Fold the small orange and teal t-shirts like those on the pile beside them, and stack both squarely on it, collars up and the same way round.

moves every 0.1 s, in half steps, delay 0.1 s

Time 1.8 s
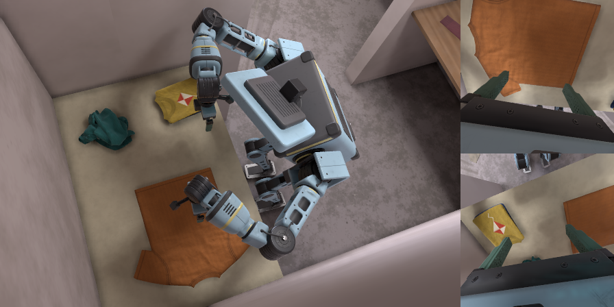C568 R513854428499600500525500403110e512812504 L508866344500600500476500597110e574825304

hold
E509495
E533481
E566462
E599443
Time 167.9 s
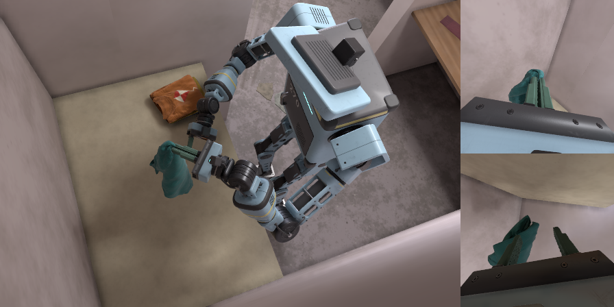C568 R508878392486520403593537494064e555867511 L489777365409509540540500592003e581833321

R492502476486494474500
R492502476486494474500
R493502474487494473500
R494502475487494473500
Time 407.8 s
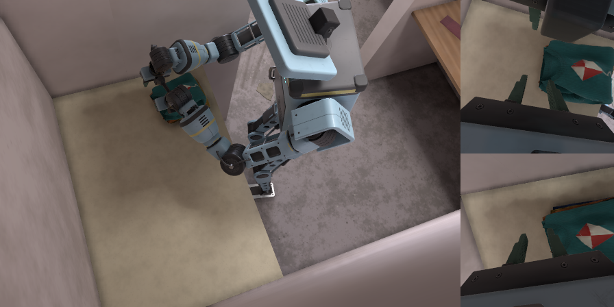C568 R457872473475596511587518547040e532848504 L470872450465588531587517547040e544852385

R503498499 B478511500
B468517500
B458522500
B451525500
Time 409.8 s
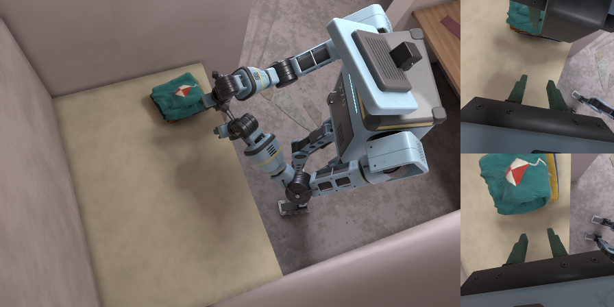C568 R517872448475596511587518547040e592848479 L530872424465588531587517547040e603852360

hold
L500500500
R501500498500500500505 L501500498500500500505
R512502491494502504500 L510502484494502504500
R526504482488506511507 L523504466488506511510
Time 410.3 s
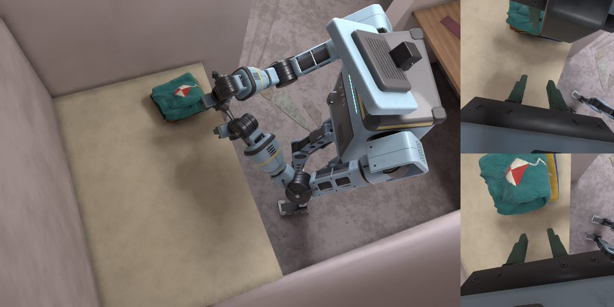C568 R517872447474596510587518546045e593849479 L530872424465588531587518547045e604852358

R534506476485508514500 L529506455486508514500
R533506473485506514506 L529506453485508514506
R533506473485506514500 L529506453485508514500
R532506475483508513505 L527506454485508514506
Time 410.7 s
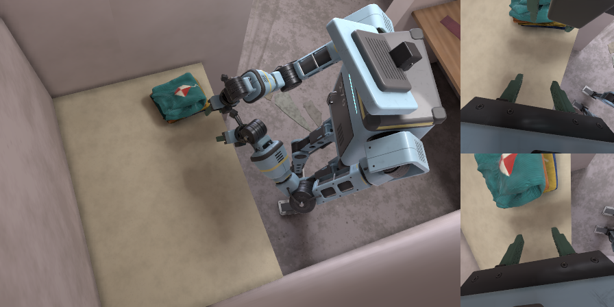C568 R524873443466594502586530540057e599857479 L535873416458588525586530540057e608854351

R532506475483508513500 L527506454485508514500
R532506475485506514506 L529506453485508514505
R532506475485506512500 L529506453485508514500
R533506473485508512506 L529506455485508514506
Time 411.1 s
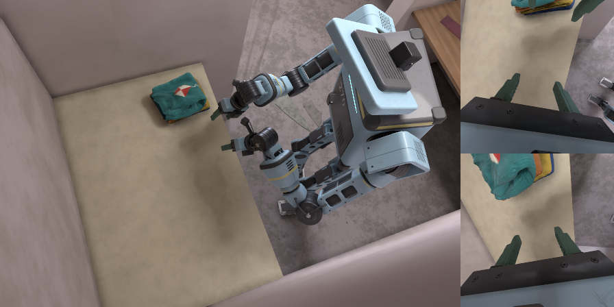C568 R532874437455589491584545530068e611866479 L542874404449584516584545530068e616856337

R532506475485508514500 L527504454485508514500
R532506475483506513506 L527504454485508514506
R532504475483506513500 L529504455485508514500
R532504475485506514500 L528504457485508512500
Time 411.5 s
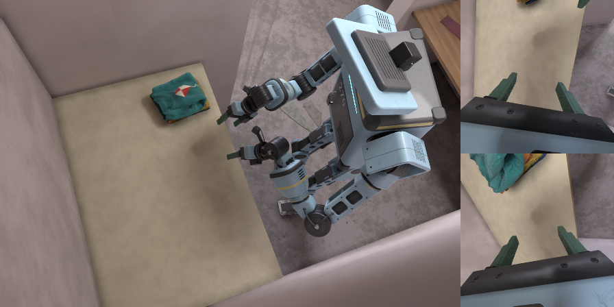C568 R539875431446583483580556519080e622872479 L548875394441580510580557518080e624856327

R522504485490504509500 L517502470491504507500
R508502494 L507502487497502503500
hold
hold
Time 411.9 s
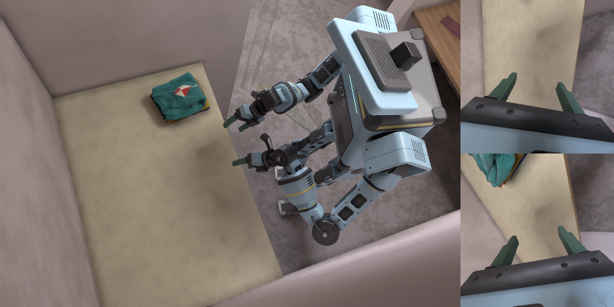C568 R543876428441578480577562513080e626874479 L552876389437577508578562512080e627855322

hold
hold
hold
hold
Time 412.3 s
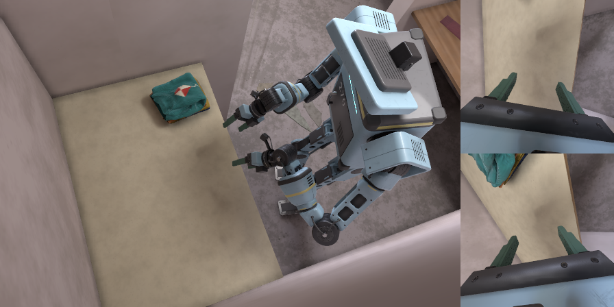C568 R543876428441578480578562513080e626874479 L552876389437578508578562513080e627855322

hold
hold
hold
hold
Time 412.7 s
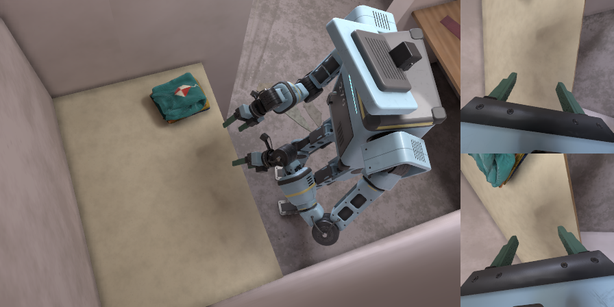C568 R542876428441578480578562513080e626874479 L552876389437578508578562513080e627855323

done
